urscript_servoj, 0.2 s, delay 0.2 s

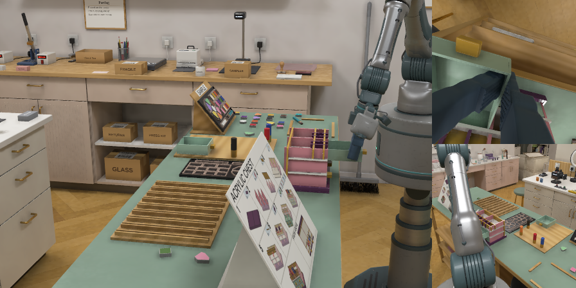R joints -75 34 110 -21 32 84, 218 503 946, 20 3 -98, -14 99 0, 2. Torso joints 235. Base. Camera 72 2249 1522, 31 -90 -30, -95 -33 -1
servoj([-1.3007, 0.6007, 1.9218, -0.3586, 0.5613, 1.4648])
rq_move(250)
set_torso([0.235])
set_base([0.000, 0.000, 0.0000])

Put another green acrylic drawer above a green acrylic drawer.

servoj([-1.2673, 0.6152, 1.8953, -0.3541, 0.5675, 1.4257])
rq_move(255)
set_base([0.000, 0.000, -0.0001])
